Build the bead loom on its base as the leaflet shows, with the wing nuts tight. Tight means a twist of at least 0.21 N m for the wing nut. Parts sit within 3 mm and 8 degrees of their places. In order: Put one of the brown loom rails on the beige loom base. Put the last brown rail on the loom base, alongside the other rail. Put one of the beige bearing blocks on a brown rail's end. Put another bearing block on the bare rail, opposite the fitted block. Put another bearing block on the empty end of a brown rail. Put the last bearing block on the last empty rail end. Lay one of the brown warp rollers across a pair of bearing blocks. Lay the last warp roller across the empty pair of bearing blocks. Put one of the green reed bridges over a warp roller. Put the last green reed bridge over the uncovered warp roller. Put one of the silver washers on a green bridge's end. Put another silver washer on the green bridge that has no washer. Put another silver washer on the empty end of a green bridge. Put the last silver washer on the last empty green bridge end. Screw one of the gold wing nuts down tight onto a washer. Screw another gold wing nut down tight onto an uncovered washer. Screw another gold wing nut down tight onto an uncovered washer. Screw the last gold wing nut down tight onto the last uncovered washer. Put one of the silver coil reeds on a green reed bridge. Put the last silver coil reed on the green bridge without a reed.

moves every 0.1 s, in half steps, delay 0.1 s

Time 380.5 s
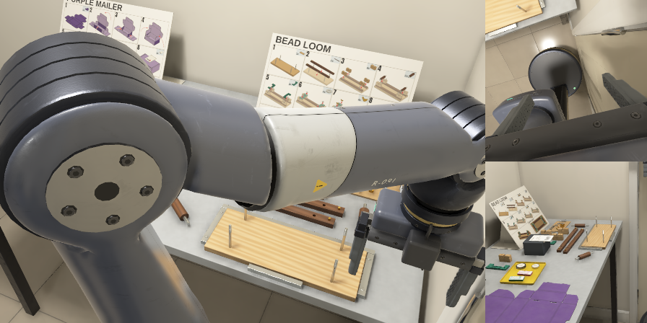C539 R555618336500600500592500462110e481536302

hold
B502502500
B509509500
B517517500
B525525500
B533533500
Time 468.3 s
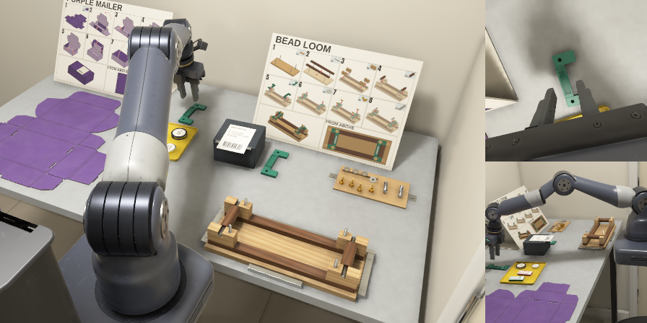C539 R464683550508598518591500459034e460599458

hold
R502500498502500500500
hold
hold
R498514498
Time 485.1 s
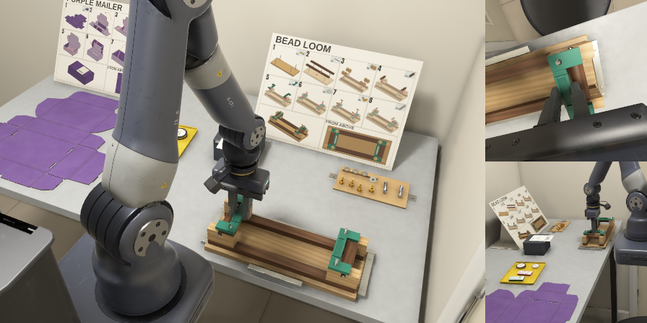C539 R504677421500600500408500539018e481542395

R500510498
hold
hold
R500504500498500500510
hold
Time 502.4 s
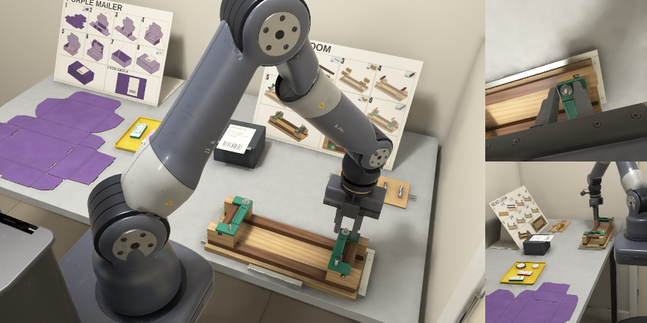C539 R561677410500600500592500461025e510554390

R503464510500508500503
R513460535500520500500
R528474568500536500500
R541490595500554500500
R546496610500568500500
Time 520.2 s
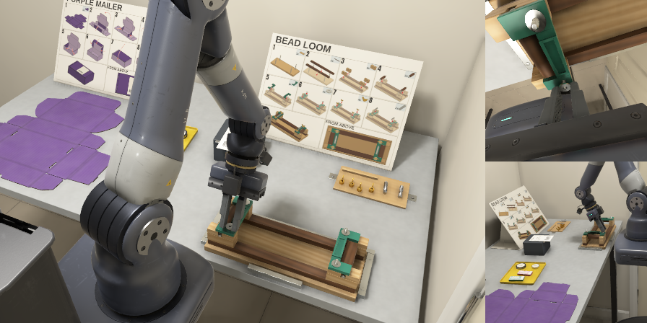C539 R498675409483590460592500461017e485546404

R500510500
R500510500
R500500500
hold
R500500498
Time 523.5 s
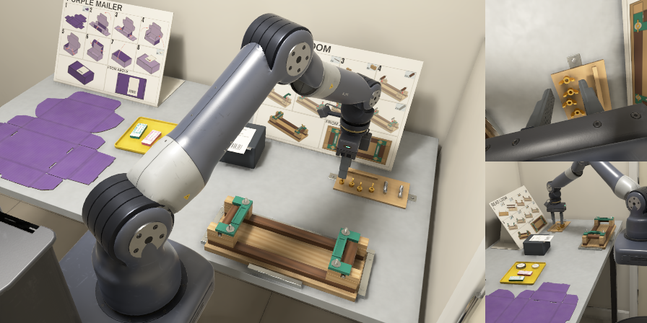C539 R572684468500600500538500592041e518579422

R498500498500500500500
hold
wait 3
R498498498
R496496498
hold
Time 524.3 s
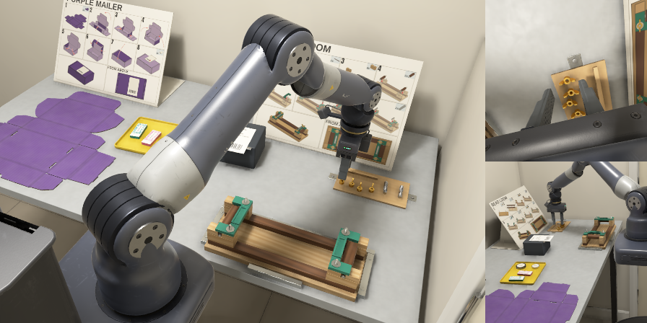C539 R572685468500600500538500592041e518579422

hold
R500500498
hold
R500510500
R500522500
R500530500
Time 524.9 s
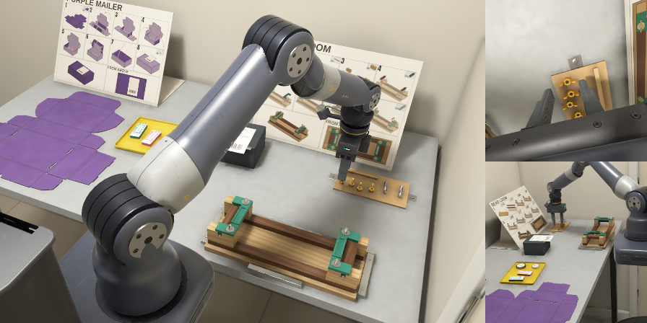C539 R572686468500600500538500592041e518579422

R500530500
R500526500
R500516498
R498508498
R498502498500500500460
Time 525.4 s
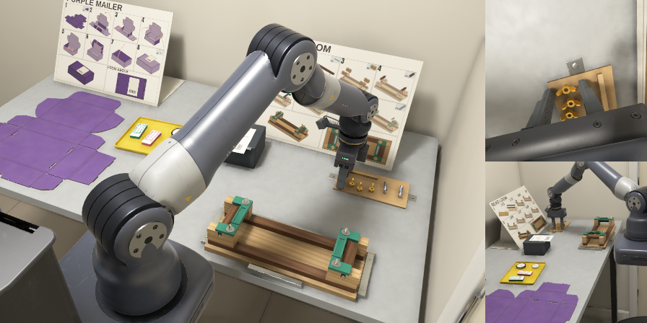C539 R572693468500600500538500592041e520584423

hold
hold
hold
hold
hold
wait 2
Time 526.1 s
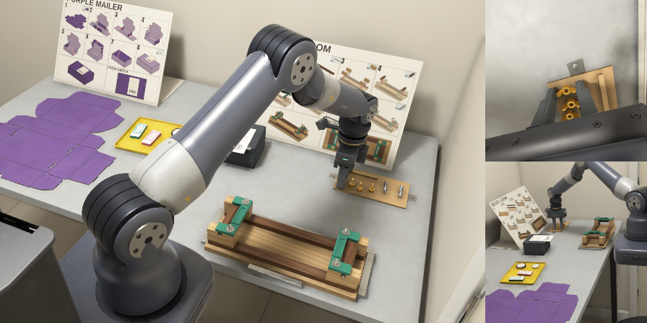C539 R572693468500600500538500592031e520584424

R500496498
R500480498
R498458498500496500500
R489434493500488500500
R479416486500480500500
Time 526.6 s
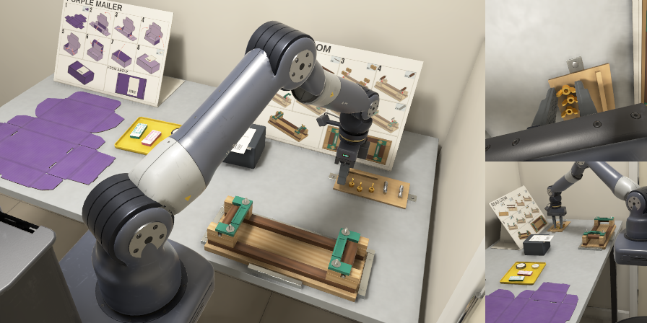C539 R572689468500600500537500593030e519581423

R455410474500470500500
R430416460500462500500
R409432448500458502500
R398452441500454502500
R394472439498452502500
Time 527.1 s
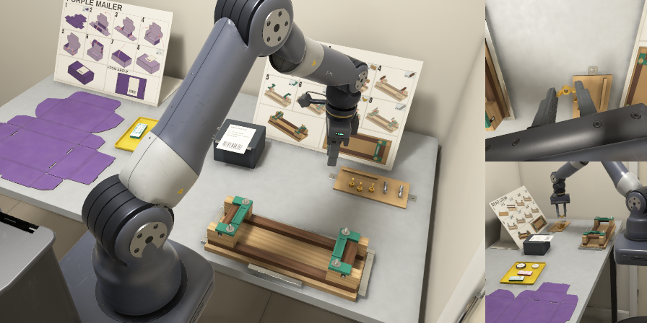C539 R557668460500600500508500600030e506560413

R390486436498452500500
R388494436500452500500
R388498436500452502500
R396498437498458502500
R402500441498464502500
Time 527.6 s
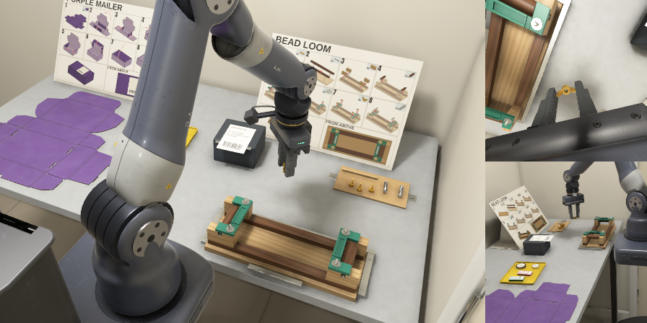C539 R527664443501600500464500593030e486545399

R415506451500470502500
R432512462500478502500
R457520474500486502500
R479528488500492500500
R494522497500496500500
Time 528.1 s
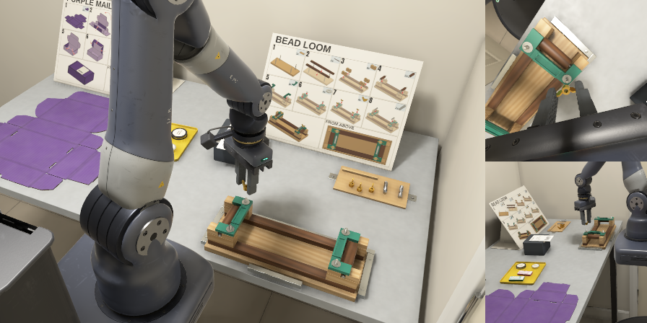C539 R507666431500600500441500581030e475540391

hold
R500500498
hold
hold
hold
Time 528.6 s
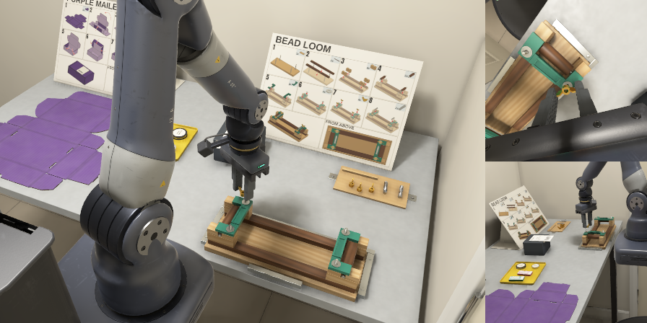C539 R506669430500600500440500580030e477540393

R502500500
hold
R502500500
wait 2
R500500500
R502504502
R506508503
R506508503
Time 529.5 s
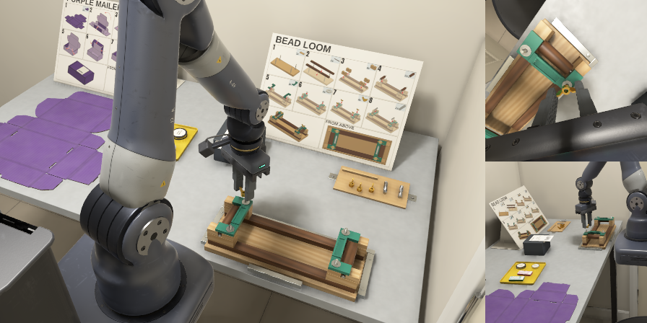C539 R506670431500600500440500580030e477541394

R506508503
R504508504
R504510502
R502510500
R500510500
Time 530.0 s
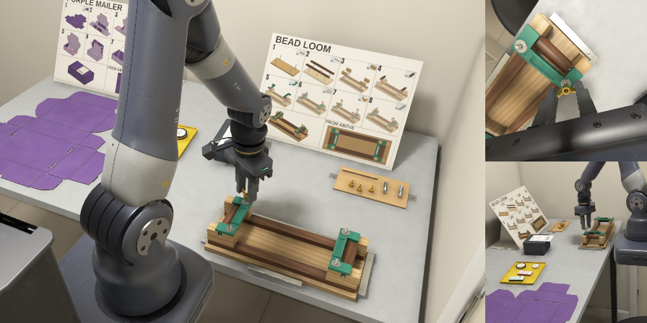C539 R508673432500600500440500580030e480542397

R498510498
R500512498
R500512500
R500510500
R500500500
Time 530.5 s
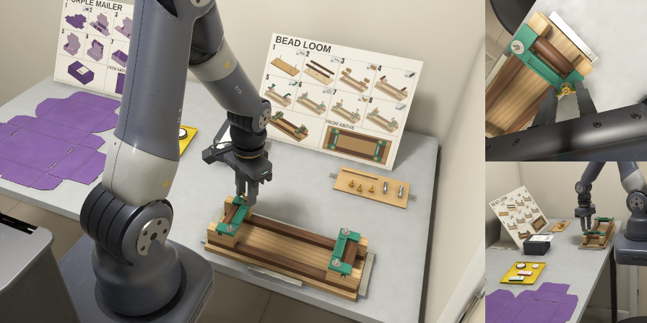C539 R508675432500600500440500580030e481543399

hold
hold
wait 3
R500500500500550500500
R500500500500600500500
R500500500500616500500
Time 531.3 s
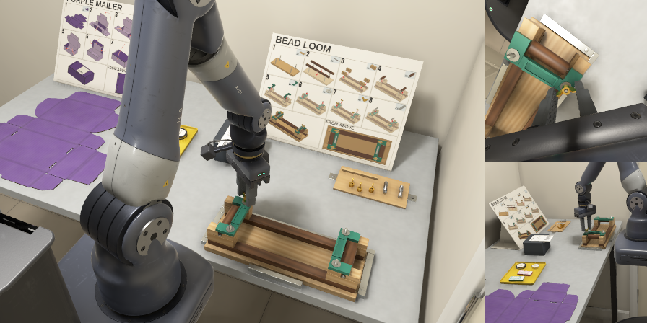C539 R508675432500600500462500593030e481543399

R500500500500618500500
R500500500500618498500
R500500500500618498500
R500500500500618500500
R500500500500618500500
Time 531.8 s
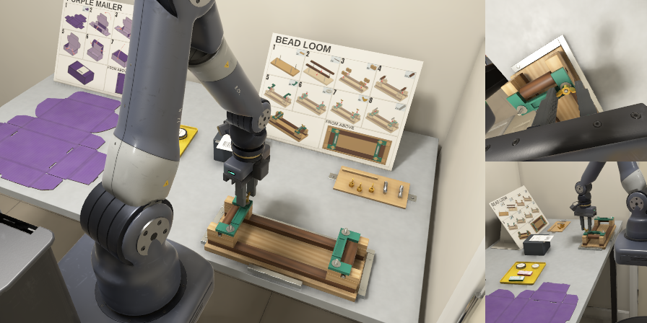C539 R508675432500600500566500575030e481543399

R500500500500618500500
R500500500500618500500
R500500500500618500500
R500500500500618500500
R500500500500618498500
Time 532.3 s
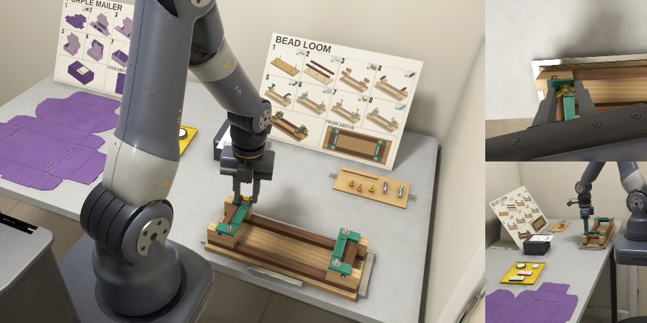C539 R508675432500600500596500473030e481543399

R500500500500618498500
R500500500500618498500
R500500500500620498500
R500500500500618500500
R500500500500618500500
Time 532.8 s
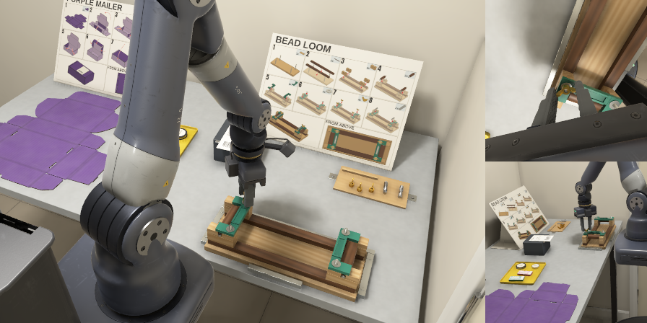C539 R508675432500600500517500402030e481543399

R500500500500618500500
R500500500500618500500
R500500500498618500500
R500500500498618500500
R500500500500618500500
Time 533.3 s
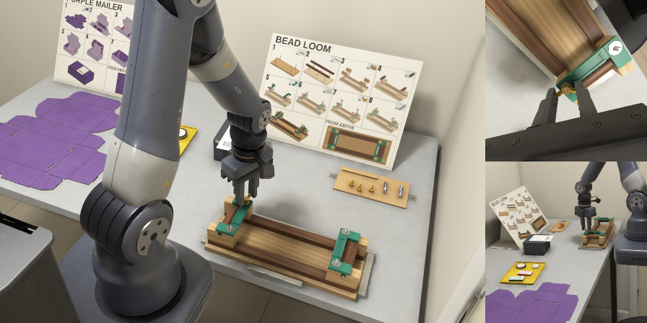C539 R508675432500600500419500441030e481543399

R500500500500618500500
R500500500500620500500
R500500500500610498500
R500500500500568500500
R500500500500524500500
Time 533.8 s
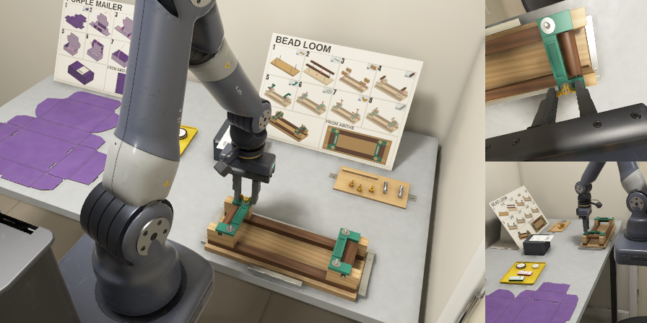C539 R508675432500600500409500541030e481543399

hold
hold
R500500500500452500510
R500500500500406500500
R500500500500388500500
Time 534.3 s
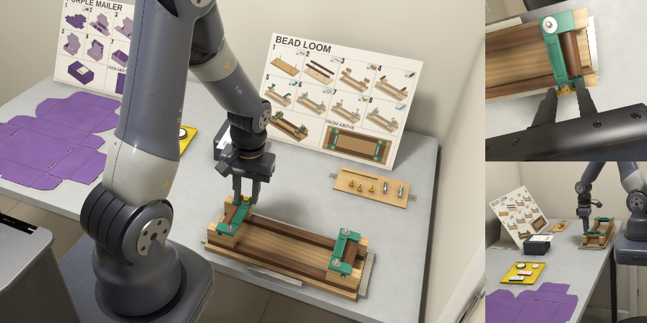C539 R508675432500600500402500522035e482543399

R500500498500388500500
R500498498500386502500
R502498498500388502500
R502500500500388500500
R500500500500388500500
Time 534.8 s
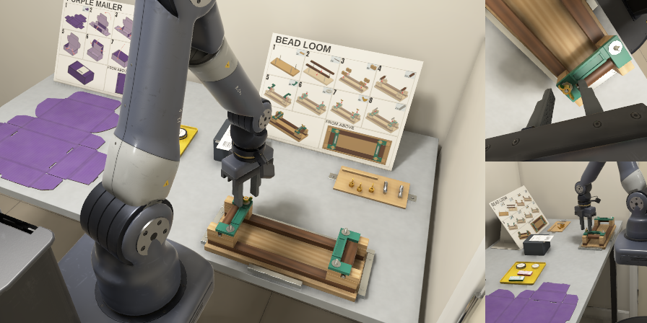C539 R508675432500600500433500425040e482543399

R498500498500386502500
R500500498500388502500
R500500498500390500500
R500498500500388500500
R500498500500388502500
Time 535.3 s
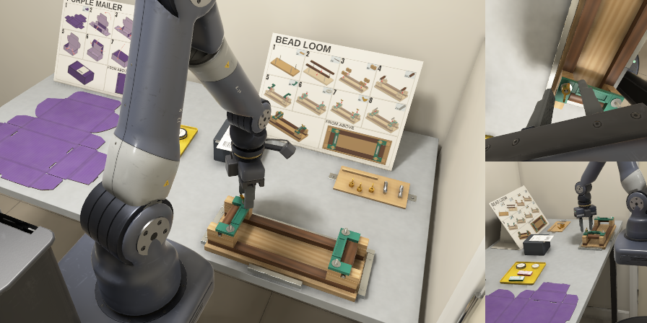C539 R508675432500600500533500406040e481543399

R502500500500388502500
R500500498500388500500
R500500498500388500500
R500500500500388502500
R500500500500386502500
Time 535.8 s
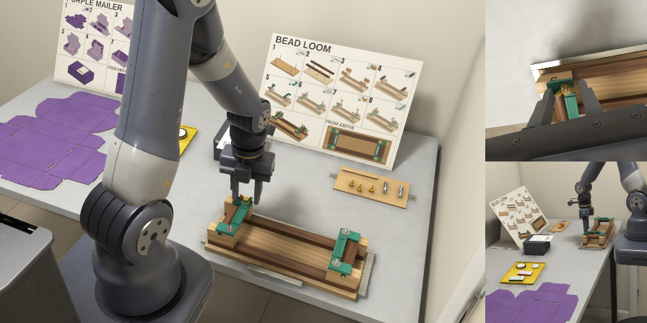C539 R508675432500600500599500483040e481543399

R500498498500388500500
R500498498502388500500
R500500500500386502500
R500500500500388500500
R500500500500388500500
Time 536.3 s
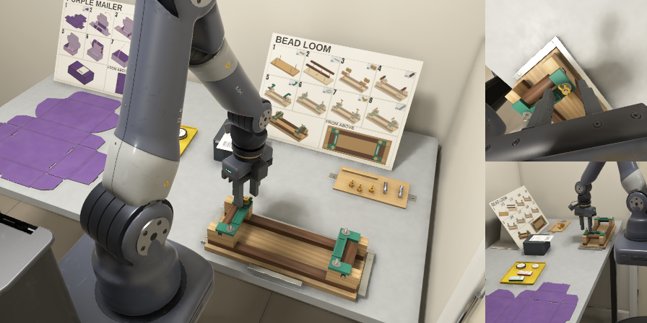C539 R508675432500600500562500579040e482543399

R500500498500396500460
R500500498500436500500
hold
R502498500500496500500
hold
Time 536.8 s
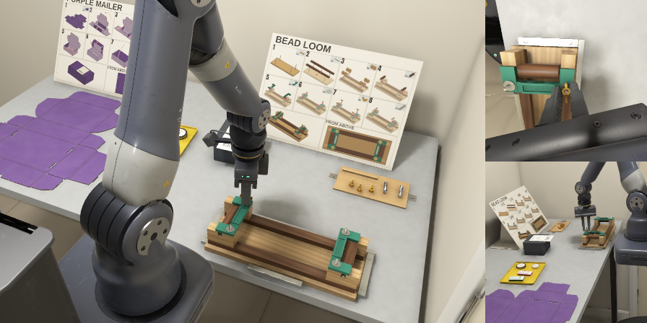C539 R508675432500600500506500600012e481543399

hold
R500498500502510500500
R500498500502548500500
R500498500500590500500
R500498500500608500500
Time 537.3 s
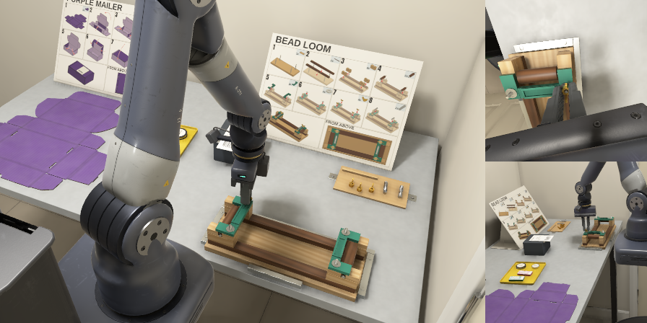C539 R508675432500600500530500595011e481543399

R500498500500612500500
R500498498500612500500
R500498498500612500500
R500498498500614500500
R500498498498614500500
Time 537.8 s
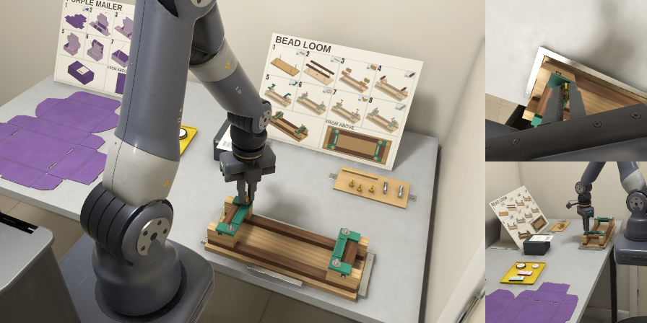C539 R508675432500600501598500520011e482543399

R500498498498612500500
R500498498500612498500
R500498498500612498500
R500498498500612500500
R500498500500614500500
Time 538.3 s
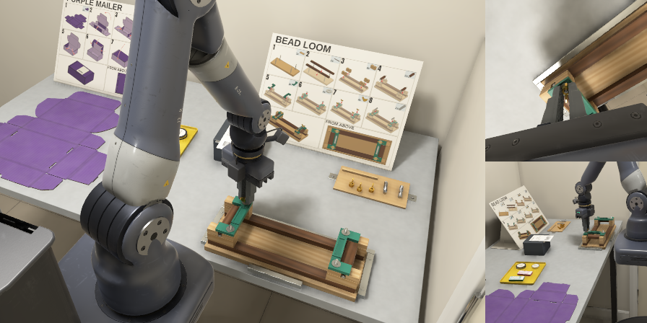C539 R508675432500600500565500424011e481543399

R500500500500612500500
R500498500500612500500
R500498500500612500500
R500498500500612500500
R500498500500612500500
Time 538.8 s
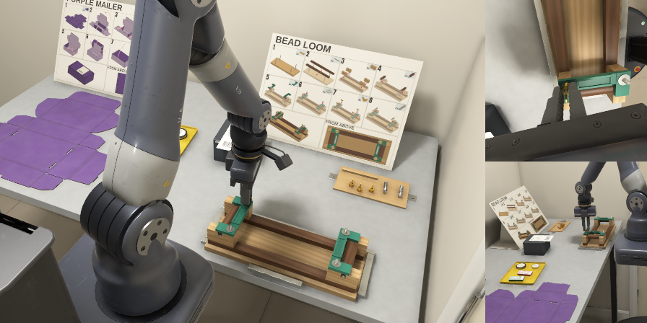C539 R508675432500600500465500406011e482543399

R500498500500614500500
R500500500500612498500
R500498500500612498500
R500498500500614500500
R500498500500614500500
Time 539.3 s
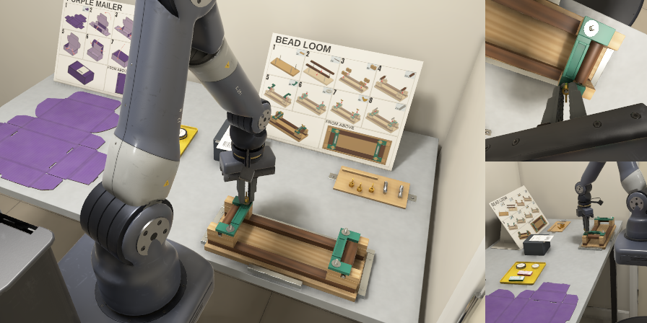C539 R508675432500600500401500485011e482543399

R500498500500604500500
R500498500500564500500
hold
R500498500500504500500
hold
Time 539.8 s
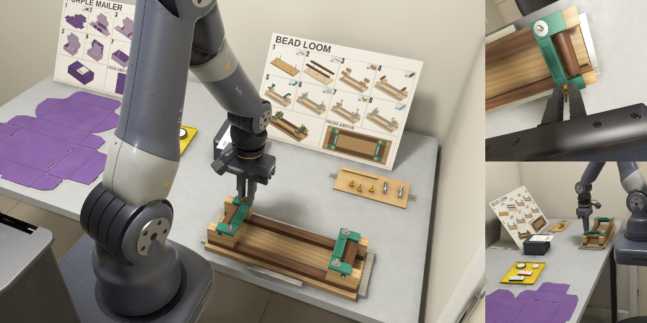C539 R508675432500600500410500545011e482543399

hold
R500498500500450500528
R500498500500400500500
R500498500500382500500
R500500498500382500500
